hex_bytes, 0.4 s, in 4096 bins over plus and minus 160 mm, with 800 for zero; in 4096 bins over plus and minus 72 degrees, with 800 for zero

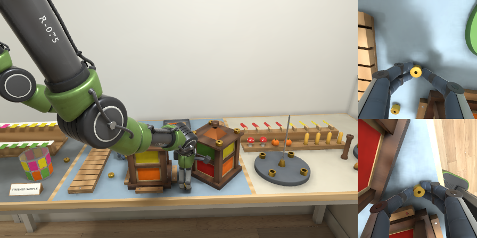R 7 607 740, -1 100 -5, -20 -5 -98, 14, tips 0 -15 143, 12 15 146, -12 17 146. L -253 606 946, -5 100 -1, 100 5 6, 15, tips 0 16 144, 12 -17 146, -12 -16 146. Base. Camera 624, -2 42 91, 100 4 0

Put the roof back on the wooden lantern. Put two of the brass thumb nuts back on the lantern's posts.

7FF80679F800800800FF480079E83B80084182480083681F7FF7FB7A4800800800FFF8007E67ED80080F7FA80081D7F3800800800
